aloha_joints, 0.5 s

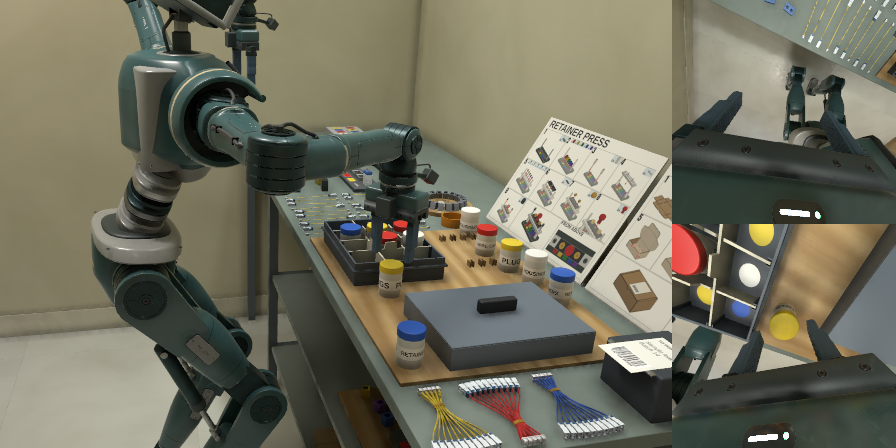R joints 84 94 -87 122 -91 87 0, 321 -418 96, 0 0 -100, 47 -88 0, 61. L joints 13 128 26 131 -36 90 -134, 240 258 324, 0 0 -100, 0 -100 0, 110. Torso joints 342. Base. Camera -271 -1431 566, 40 85 -34, 91 -41 4
[0.222, 2.239, 0.456, 2.290, -0.632, 1.575, -2.335, 1.00, 1.462, 1.647, -1.512, 2.132, -1.592, 1.524, -0.006, 0.56, 0.342, 0.000, 0.000, 0.000]

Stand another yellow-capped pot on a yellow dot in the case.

[0.222, 2.239, 0.456, 2.290, -0.631, 1.575, -2.335, 1.00, 1.410, 1.638, -1.553, 2.122, -1.638, 1.445, -0.002, 0.39, 0.342, 0.000, 0.000, 0.000]
